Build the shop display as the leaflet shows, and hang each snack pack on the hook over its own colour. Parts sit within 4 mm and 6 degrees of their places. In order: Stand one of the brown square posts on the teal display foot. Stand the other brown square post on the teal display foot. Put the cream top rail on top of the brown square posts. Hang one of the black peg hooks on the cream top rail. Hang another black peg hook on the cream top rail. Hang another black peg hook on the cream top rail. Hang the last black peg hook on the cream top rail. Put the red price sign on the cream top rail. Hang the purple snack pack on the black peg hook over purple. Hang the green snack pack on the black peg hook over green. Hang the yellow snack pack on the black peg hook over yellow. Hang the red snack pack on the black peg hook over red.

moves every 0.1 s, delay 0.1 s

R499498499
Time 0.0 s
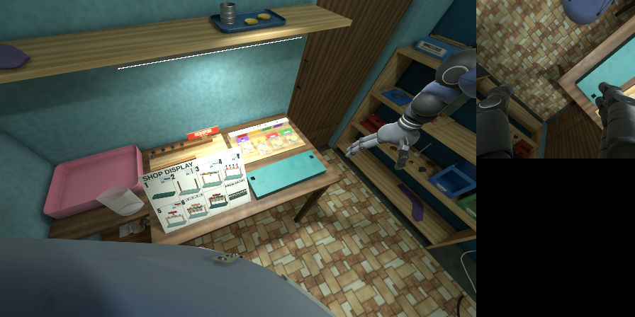C553 R636646357500600500409500541152t500408677i515590678m485590678e683544263 E524553

R499501499
R498506500e500510500
R498514500e500518500
R499521499e500525499
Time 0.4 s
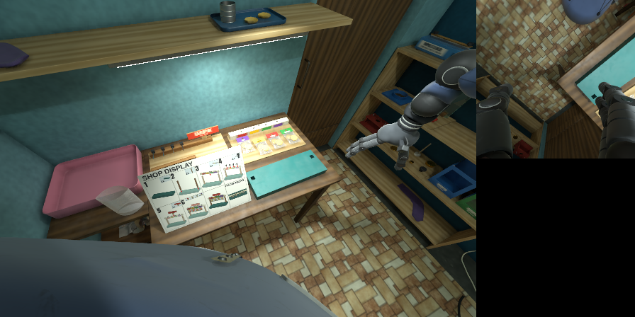C553 R636646357499600500409500541152t500408677i515590678m485590678e683544263 E524553

R499524499e500527500
R499527499e500528500
R498525500e500526500
R498524500e500526500
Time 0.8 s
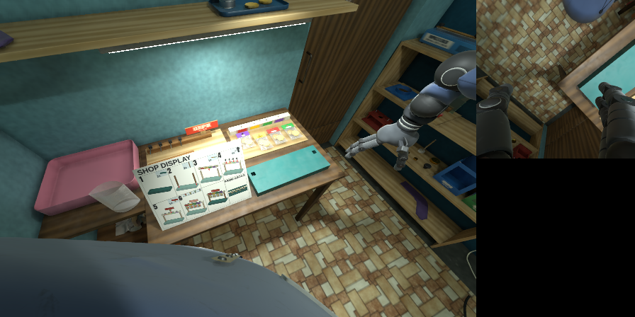C553 R636648357499600500409500541152t500408677i515590678m485590678e683545263 E524553

R498521499e500525499
R499521499e500525498
R499519499e500524499
R499516500e500523499
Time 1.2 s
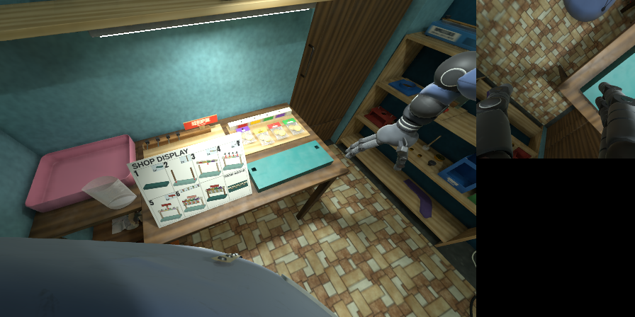C553 R636647357499600500409500541152t500408677i515590678m485590678e683545263 E524553

R498509500e500515500
hold
hold
hold
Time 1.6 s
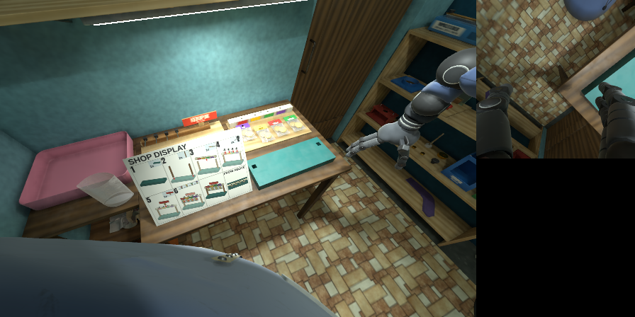C553 R636646358499600500409500541152t500408677i515590678m485590678e683544263 E524553

R499499499
hold
B500499502
B498497510
B496493522
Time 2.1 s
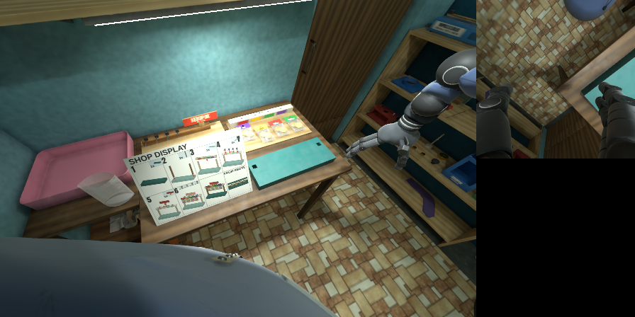C553 R636646357499600500409500541152t500408677i515590678m485590678e683544263 E524553

B495489534
B494485545
B492482555
B491479564
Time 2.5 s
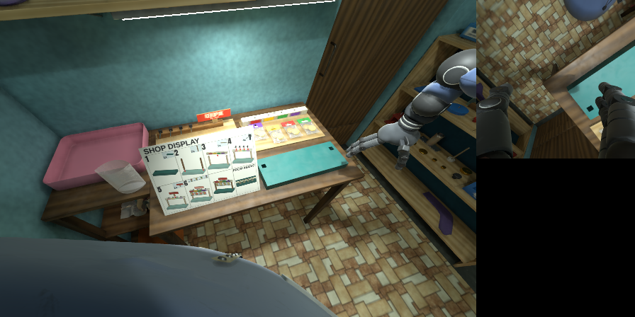C553 R636646357499600500409499541152t500408677i515590678m485590678e683544263 E524553

B490477571
B490475576
B489475579
B489475579
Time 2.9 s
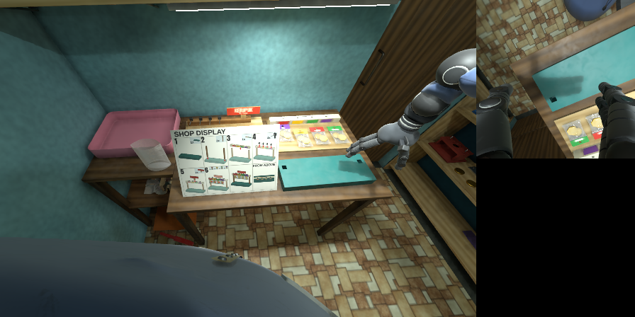C553 R636646357499600500409500541152t500408677i515590678m485590678e683544263 E524553

B489475578
B490476574
B491477569
B492480561
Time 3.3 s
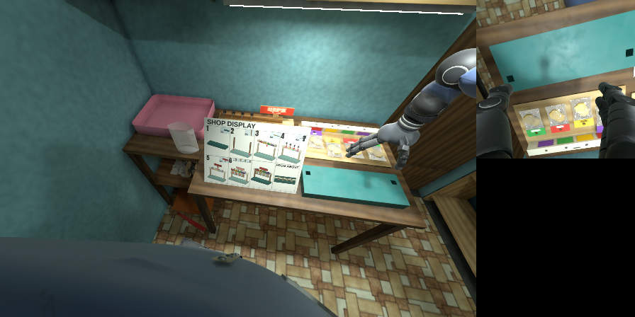C553 R636646357499600499409500541152t500408677i515590678m485590678e683544263 E524553

B492483553
B494487541
B496490530
B497494518
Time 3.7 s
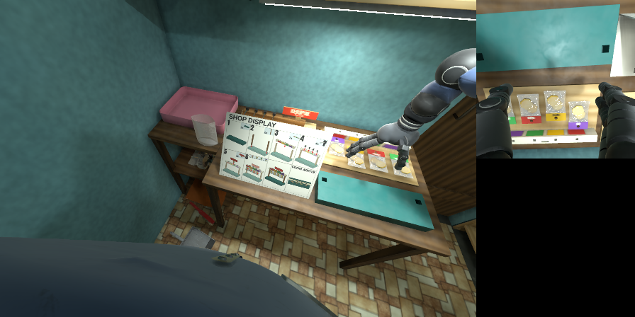C553 R636646357500600499409500541152t500408677i515590678m485590678e683544263 E524553

hold
hold
hold
hold
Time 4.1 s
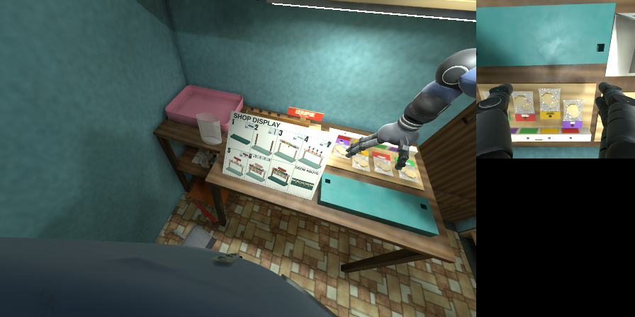C553 R636646357499600500409500541152t500408677i515590678m485590678e683544263 E524553

hold
E494498
E473488
E441474
E410460
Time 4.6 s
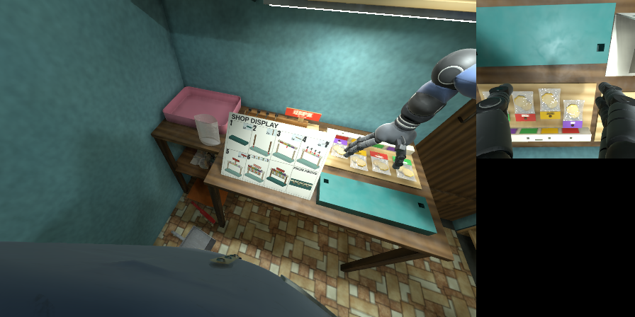C551 R629647364499600500407500536152t500408677i515590678m485590678e681545273 E521551

E392452
E395453
E417463
hold
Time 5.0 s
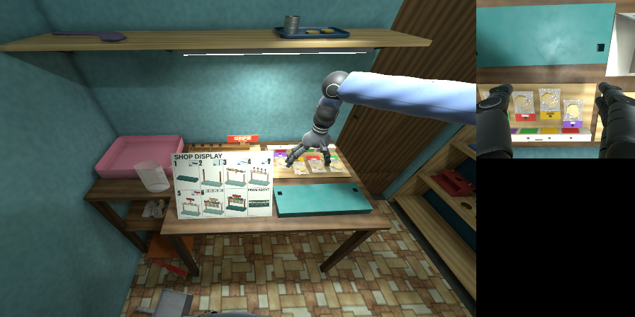C541 R562651404500600499400500494152t500408677i515590678m485590678e647548342 E496541

hold
hold
hold
hold
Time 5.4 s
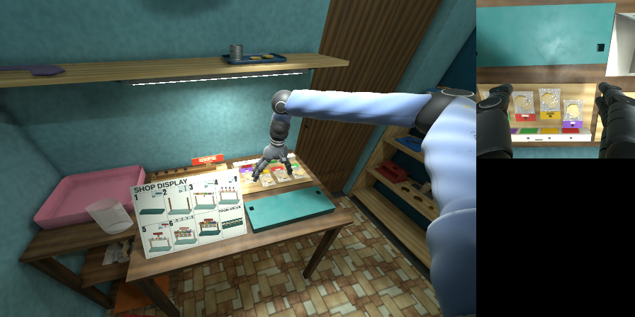C538 R540652410500600499402500482152t500408677i515590678m485590678e632550359 E489537

hold
hold
R492506501t500506500i500494500m500494500e494497504
R484515505t500512500i500488500m500488500e484493510
R476526511t500511500i500489500m500489500e472486516
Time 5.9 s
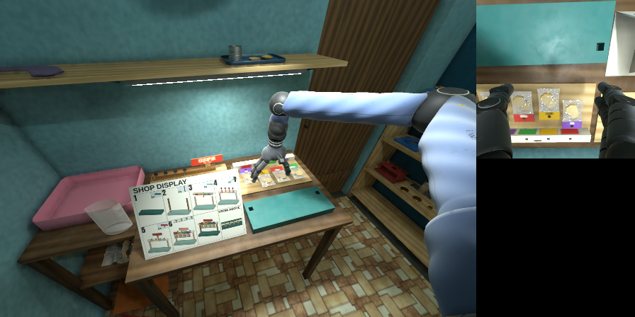C538 R537655412500600499402500483147t500414677i515584679m485584679e629548361 E489537

R469534516t500510499i500490499m500490499e460483521
R461534519t500507499i500489499m500489499e456496523
R453528519t500506500i500489500m500489500e452511524
R446520515502496500500t500506500i500488500m500488500e449514523
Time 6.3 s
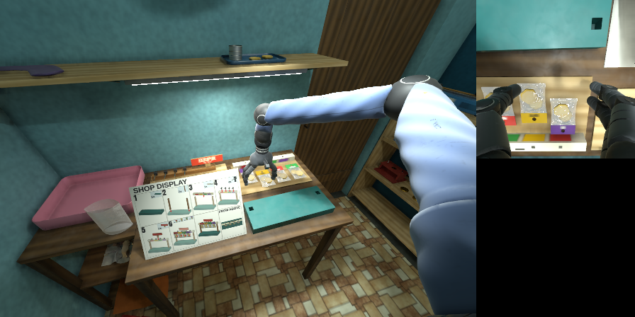C538 R522669419500600498402500482121t500426676i515569678m485569678e610545371 E489537

R440510511502491500500t500507500i500487500m500487500e446511521
R436500507502485500500t500508500i500488500m500488500e445503518
R436494503501480500500t500508500i500488500m500488500e443496515
R437489499501476500500t500508500i500488500m500488500
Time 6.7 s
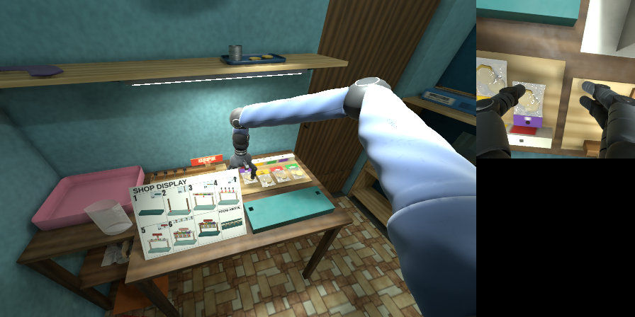C538 R496672423501600500407501463098t500434677i515555678m485555678e586546379 E489537

R437487497501475500500t500509500i500488500m500488500
R437487495501474499500t500510500i500488500m500488500
R438486493501473499500t500510500i500488500m500488500e440489504
R438486491501472499500t500509500i500495500m500495500e440488501
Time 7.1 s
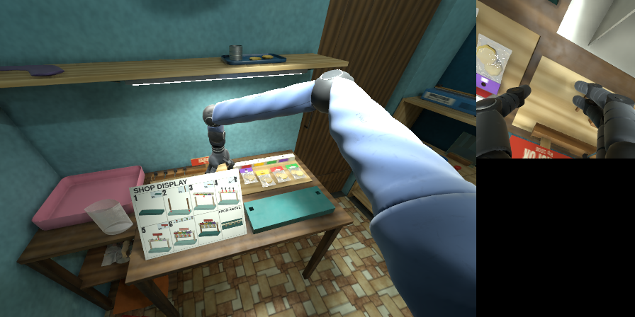C538 R470667421502600501428502430073t500446677i515541678m485541678e561541381 E489537

R438486489500471499500t500511500i500495500m500495500e440488498
R438489487500472499500t500512500e438493496
R437490487500472499500t500512500e436491492
R438492486500472499500t500506499i500493499m500493499
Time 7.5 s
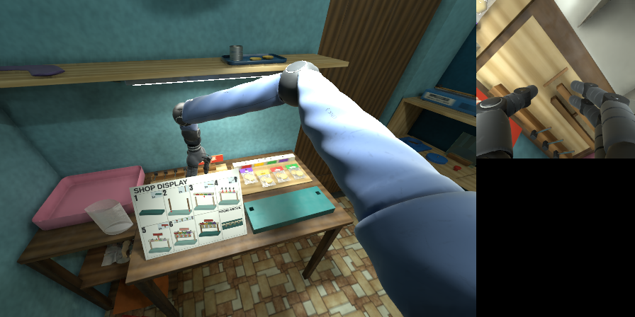C538 R443662417503600501464502407055t500459677i515536678m485536678e535536379 E489537

R439494485499473499500t500503500i500499500m500499500
R438497484499474499500t500507499i500495499m500495499
R439501484500475499500t500501500i500502500m500502500
R439506483500476499500
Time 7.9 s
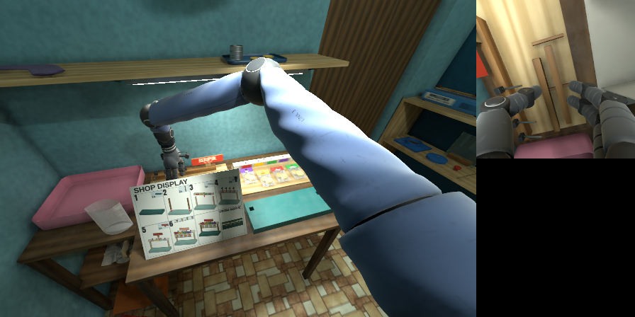C538 R418661411504600500502500400045t500465676i515532677m485532677e509535373 E489537

R442511482500478500500
R449517483500484500500
R459521487500491500500
R475520492
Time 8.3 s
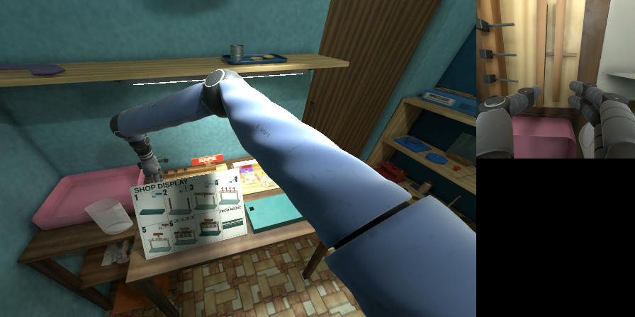C538 R396668405505600500526499404049t500463676i515535678m485535678e486542363 E489537

R491517496501499501500
R499511499
R501504499
R501501499
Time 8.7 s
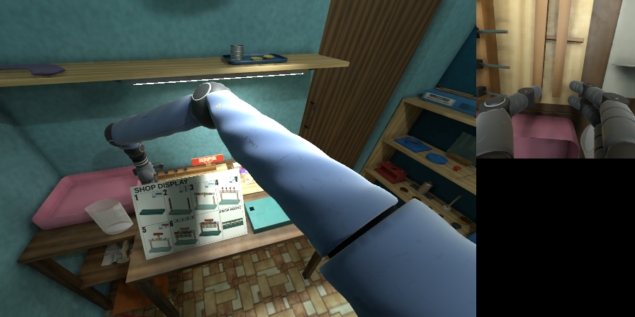C538 R393674404505600501527499404049t500463676i515535678m485535678e483546362 E489537

hold
hold
hold
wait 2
R500498497
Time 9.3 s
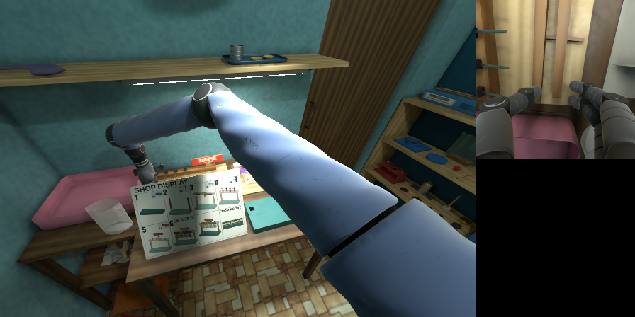C538 R393674404504600501527500404049t500463676i515535678m485535678e484546362 E489537

hold
R501498498
R501498499
hold
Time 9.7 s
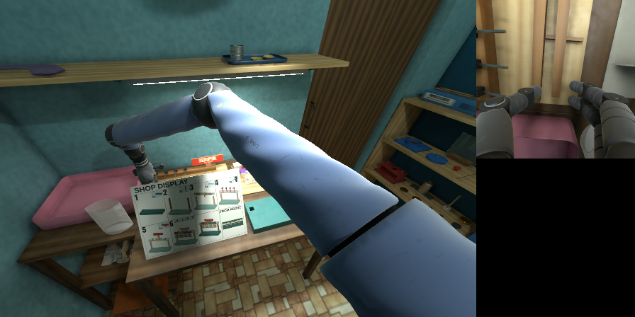C538 R393674403504600501527500404049t500463676i515535678m485535678e484546363 E489537

Rt500503500i500497500m500497500
R500501497500501499500t500510500i500496500m500496500
R499504494500502499500
R499506494t500504500i500496500m500496500
R501505496t500502500i500496500m500496500
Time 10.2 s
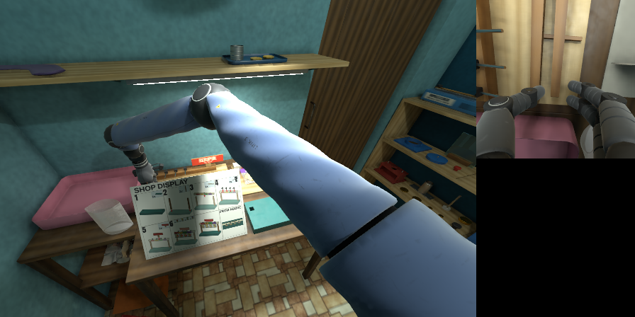C538 R393675402505600501526499403037t500472676i515531678m485531678e483547362 E489537

R501505498
R501505499t500499500i500500501m500500501
R501506499t500506498i500497499m500497499
R500506499t500501500i500498500m500498500
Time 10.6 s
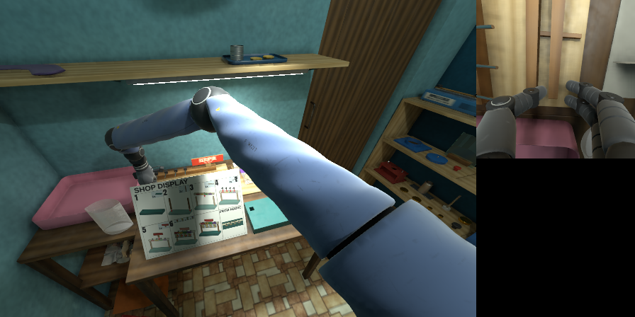C538 R393678402505600501526499403034t500472676i515529678m485529678e483549362 E489537

R500507499t500506499i500495499m500495499
R500506499t500511497i500490498m500490498
R501505499t500500501i500499500m500499500
R500503499t500494502i500502501m500502501
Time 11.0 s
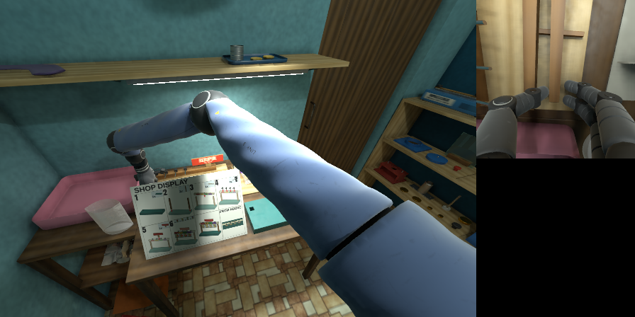C538 R393681402505600501525499403018t500481674i515521676m485522677e482552362 E489537

R500502499t500491503m500505502
Rt500496501m500503501
Rm500501500
R501498499
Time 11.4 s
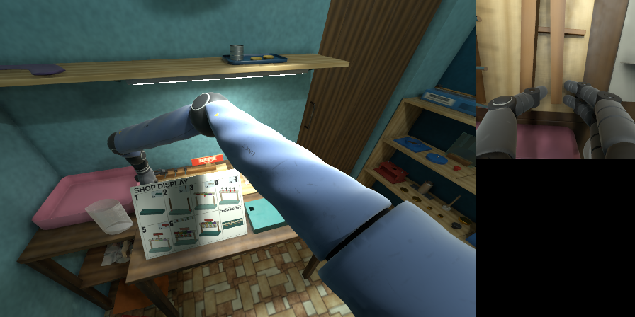C538 R393683402505600501526499403030t500473677i515525678m485526678e482552362 E489537

Rt500505500i500496500m500496500
R500498500m500495500
R500498501501500499500t500505500i500496500
R500498501t500505500i500496500m500495500
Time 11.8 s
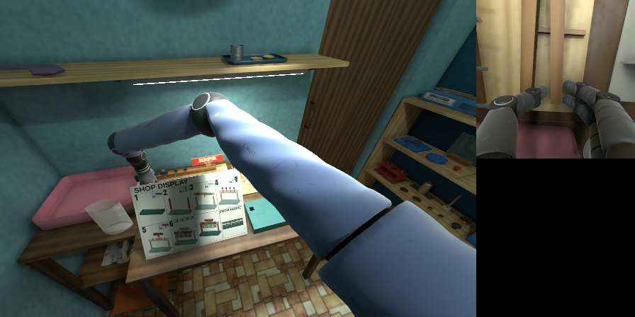C538 R393682402505600501525499403023t500477677i515522678m485522678e482552361 E489537

Rt500505500i500496500m500495500
R501499500t500505500i500496500m500495500
R501499500t500505498i500497499m500496499
Rt500516493i500489496m500488495
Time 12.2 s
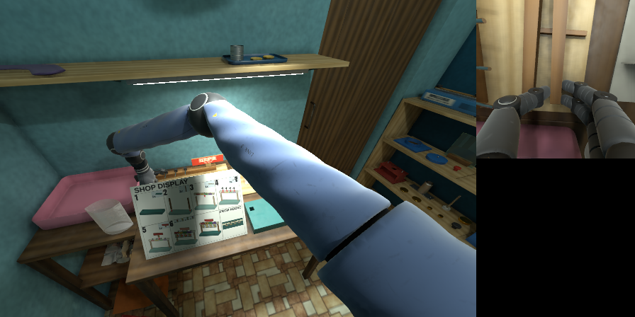C538 R393682402506600501526500403017t500480677i515519678m485520679e481552361 E489537

Rt500526487i500481492m500480491
R500497499t500529485i500478490m500478490
R500487499i500477490m500477490
R502477499
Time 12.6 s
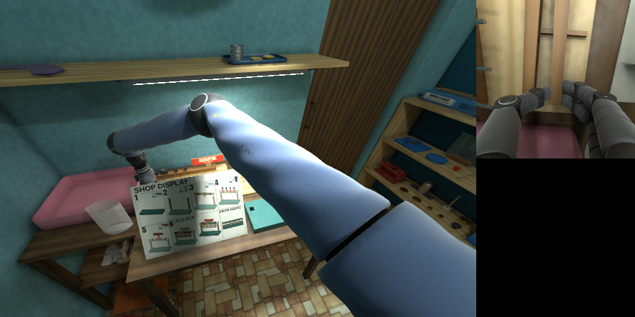C538 R393682402506600501526500403014t500482676i515519678m485518678e482551361 E489537

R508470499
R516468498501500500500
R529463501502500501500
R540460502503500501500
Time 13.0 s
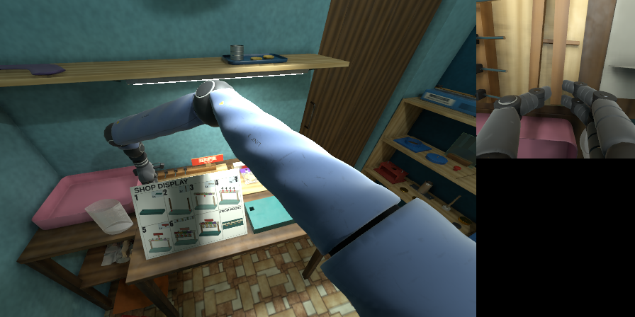C538 R398669403506600503526502403013t500482676i515518678m485518678e492540366 E489537

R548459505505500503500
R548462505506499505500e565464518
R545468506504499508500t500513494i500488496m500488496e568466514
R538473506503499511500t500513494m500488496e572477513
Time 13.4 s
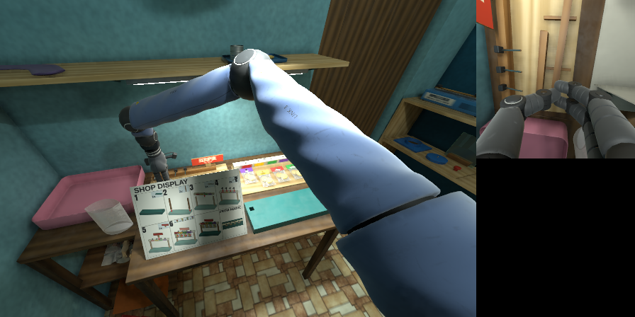C538 R416653405499599512526512404000t500498669i515506673m485506673e519523373 E489537

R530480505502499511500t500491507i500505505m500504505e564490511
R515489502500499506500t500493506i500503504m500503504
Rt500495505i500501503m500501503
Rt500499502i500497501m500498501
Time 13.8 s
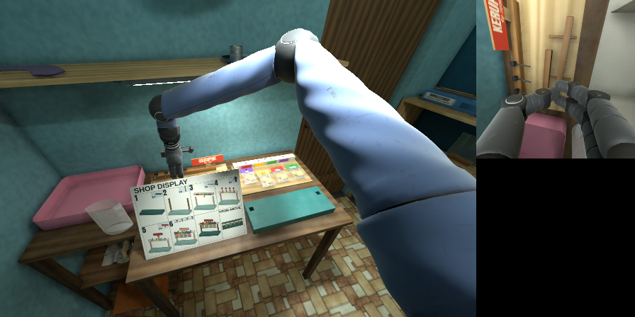C538 R425647407487598514526517405000t500492675i515510677m485509678e535520376 E489537

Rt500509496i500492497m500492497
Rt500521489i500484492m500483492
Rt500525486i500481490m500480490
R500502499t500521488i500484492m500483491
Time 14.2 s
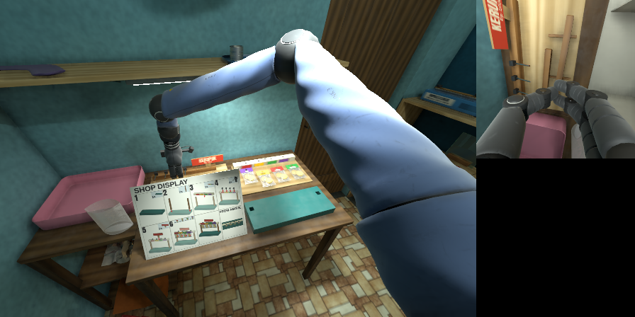C538 R426647407487598514526516405000t500496675i515505676m485505677e536520376 E489537

R499511501498501499500t500505495i500497497m500496497
R500521502496502497500t500485501i500513501m500513501
R501531504494504495500t500478502i500519502m500519501
R502538505493505494500t500478503i500520503m500520502
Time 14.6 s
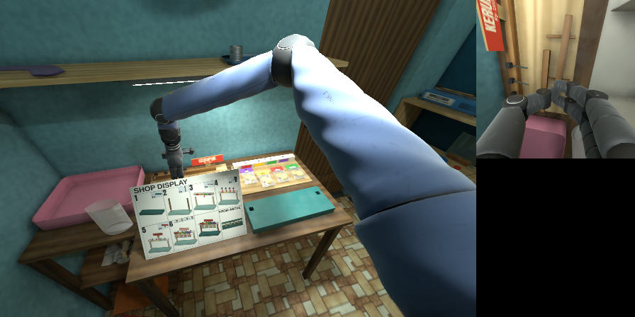C538 R426653408490599510524512404000t500490674i515510676m485509676e531527377 E489537

R502540505493505493500
R502536502494504494500
R500526500e482519499
R500515500499501499500t500501500i500500499e489511499
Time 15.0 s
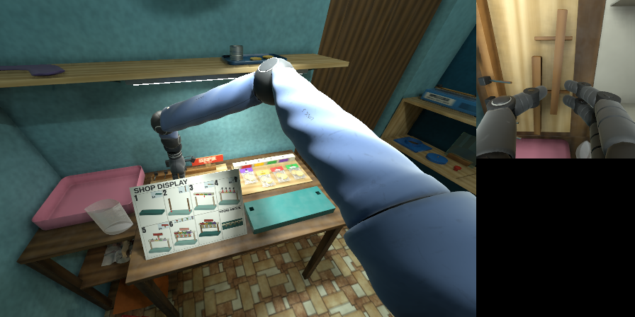C538 R428670410499600500518500402031t500472676i515526678m485526678e522537377 E489537

R500507499t500501500e493510500
R499503499e496507500
Re497505500
hold
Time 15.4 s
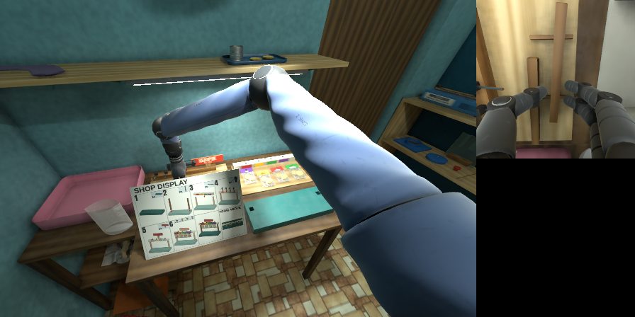C538 R428673410499600499518499402030t500473676i515526678m485526678e521539377 E489537

hold
R500499498
hold
hold
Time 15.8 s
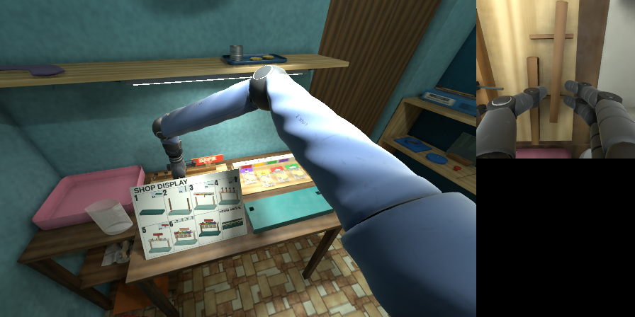C538 R428673410499600499518499402030t500473676i515526678m485526678e522539377 E489537

R499506499
R499514498
R500518498500500499500
R500516498
